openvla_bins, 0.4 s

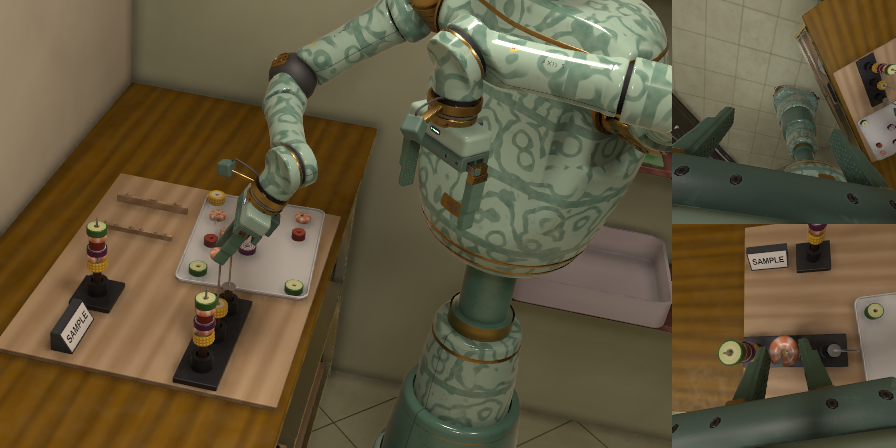R -198 46 1806, -60 68 43, 0 -54 84, 34. L 132 -35 1372, -12 83 54, -58 -50 64, 110. Base. Camera 1254, 12 -83 -54

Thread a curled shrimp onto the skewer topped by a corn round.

125 147 141 128 129 128 69 128 128 128 128 128 128 255 128 128 128
